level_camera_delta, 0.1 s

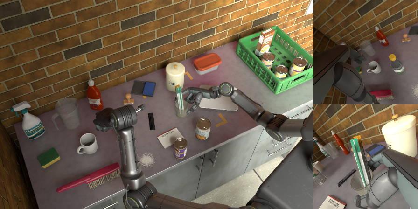R 132 1425 1103, -67 50 -55, -63 0 77, 74, tips 18 10 148, 28 103 149, 7 102 149, -12 48 79, -26 47 71. L -186 1144 764, 0 100 0, 70 0 -72, 114, tips 18 13 147, 28 -124 149, 8 -124 149, -12 -48 79, -25 -46 71. Camera 1492, -1 79 62, 100 1 0

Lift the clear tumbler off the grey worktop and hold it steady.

R500500500500500500492t500505500i500496500m500495500r499500500l500500501 L500500500500500500500t500500500i500500500m500500500r500500500l500500500
